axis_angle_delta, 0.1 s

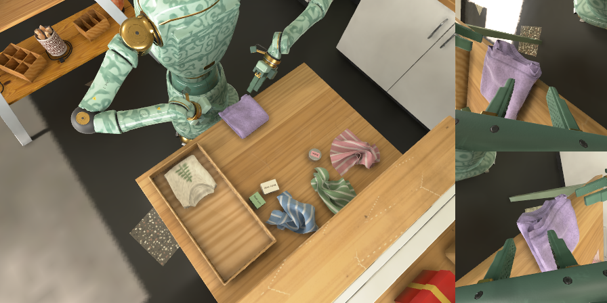R 384 -126 48, 9 67 -74, 10 73 68, 50. L 386 69 43, 9 -66 -75, -11 74 -66, 50. Base. Camera 829 -400 1011, -28 20 -94, 61 79 -1

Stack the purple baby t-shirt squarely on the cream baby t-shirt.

right position: 0.0 0.1 -0.5; rotation: -0.83 0.56 -0.01 0.5; gripper: 5.3
left position: 0.0 -0.3 -0.6; rotation: -0.36 0.87 0.35 0.1; gripper: 5.3
base: 0.0 0.0 0.0
